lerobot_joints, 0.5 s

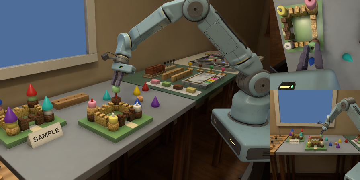R joints 0 38 -22 89 35 66 60, 660 -54 146, 30 41 -86, 81 -58 1, 16. Torso joints 508. Camera 609 892 439, -4 -94 -33, -100 4 1
{"j1.pos": -0.1, "j2.pos": 38.5, "j3.pos": -21.7, "j4.pos": 89.1, "j5.pos": 35.0, "j6.pos": 65.8, "j7.pos": 59.8, "grip.pos": 22, "t1.pos": 508.4}

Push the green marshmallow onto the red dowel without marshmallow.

{"j1.pos": -0.2, "j2.pos": 41.0, "j3.pos": -21.8, "j4.pos": 90.6, "j5.pos": 38.9, "j6.pos": 63.2, "j7.pos": 56.8, "grip.pos": 22, "t1.pos": 507.2}
